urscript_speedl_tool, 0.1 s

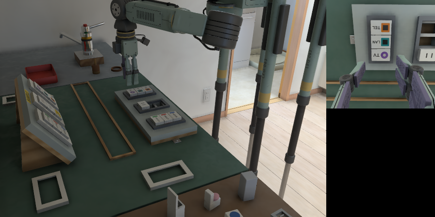R -126 434 1066, 1 100 0, 43 0 -90, 56. Base. Camera 540, 0 47 88, 100 0 0

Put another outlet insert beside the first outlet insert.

speedl(in_tool([0.000, 0.005, -0.089, -0.01, -0.04, 0.00]), a=5)
rq_move(133)
set_base([0.000, 0.000, 0.00])
